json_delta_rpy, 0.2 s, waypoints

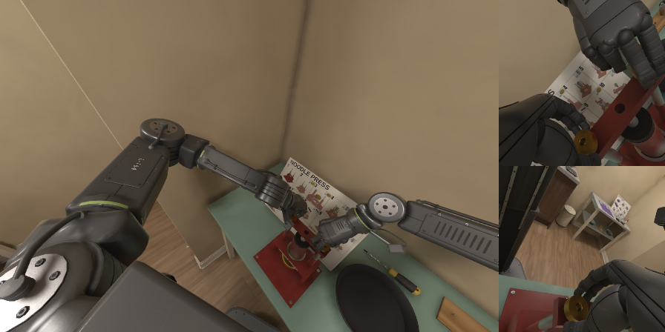R 391 -95 290, 0 0 -100, -50 86 0, 30, tips 12 18 105, 19 61 106, 5 61 105, -9 35 47, -18 35 43. L 445 16 289, -2 1 -100, -76 65 2, 28, tips 14 -19 104, 20 -59 105, 5 -61 106, -8 -36 47, -18 -35 43. Base. Camera 129 33 803, 65 29 -70, 41 -91 0

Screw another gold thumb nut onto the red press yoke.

{"right": {"position": {"x": -0.3, "y": 1.3, "z": 0.4}, "rotation": {"roll": 0.6, "pitch": -0.3, "yaw": 20.0}, "grip": 0.36, "thumb": {"thumb_x": 0.0, "thumb_y": -0.1, "thumb_z": 0.0}, "index": {"index_x": 0.5, "index_y": -2.7, "index_z": -1.1}, "middle": {"middle_x": 0.0, "middle_y": -0.3, "middle_z": -0.1}, "ring": {"ring_x": -0.4, "ring_y": -0.6, "ring_z": 0.5}, "little": {"little_x": 0.3, "little_y": 0.0, "little_z": -0.1}}, "left": {"position": {"x": 2.4, "y": 0.0, "z": 1.3}, "rotation": {"roll": -0.3, "pitch": -0.5, "yaw": 20.5}, "grip": 0.32, "thumb": {"thumb_x": -0.6, "thumb_y": -0.9, "thumb_z": -0.1}, "index": {"index_x": 0.6, "index_y": 0.5, "index_z": 0.7}, "middle": {"middle_x": 0.0, "middle_y": 4.0, "middle_z": -2.0}, "ring": {"ring_x": 0.0, "ring_y": 0.0, "ring_z": -0.1}, "little": {"little_x": 0.5, "little_y": 0.8, "little_z": 0.8}}, "base": {"forward": 0.0, "left": 0.1, "turn_left": 0.0}}
